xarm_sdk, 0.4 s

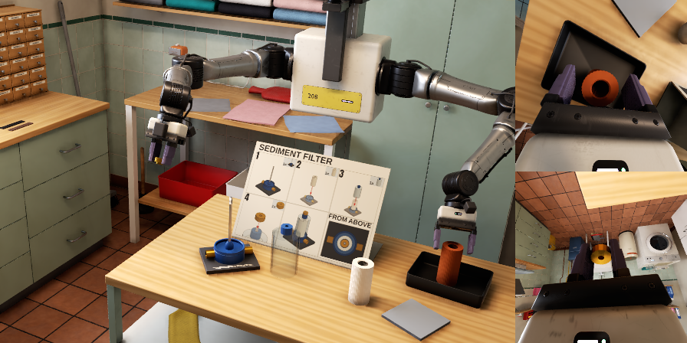R 752 -279 291, 42 -2 -91, 1 100 -2, 29. L 541 492 114, 56 9 -82, 16 -99 0, 76. Base. Camera 2103 528 911, -86 -34 -38, -38 92 5
right.set_servo_cartesian([752.0, -279.5, 291.1, -178.7, 24.9, 180.0])
right.set_gripper_position(258)
left.set_servo_cartesian([540.7, 491.6, 114.5, 180.0, -34.6, 9.3])
left.set_gripper_position(684)
base.move(0.0, 0.0, 0.0)

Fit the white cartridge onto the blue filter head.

right.set_servo_cartesian([752.0, -279.6, 291.3, -178.7, 24.9, 180.0])
right.set_gripper_position(150)
left.set_servo_cartesian([534.8, 490.7, 131.0, 180.0, -34.5, 9.3])
left.set_gripper_position(702)
base.move(0.0, -0.1, 0.0)
